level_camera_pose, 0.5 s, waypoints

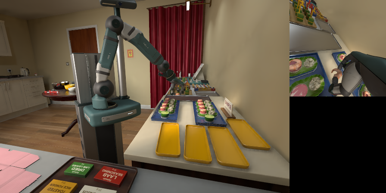R 220 228 961, 0 100 6, 97 -1 25, 17, tips 17 24 107, 17 67 108, 6 45 64. Base. Camera 314, -1 23 97, 100 4 0
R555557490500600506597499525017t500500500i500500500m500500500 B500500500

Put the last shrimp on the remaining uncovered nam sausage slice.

R537565498502600496587500549002t500501499i501496498m500500499
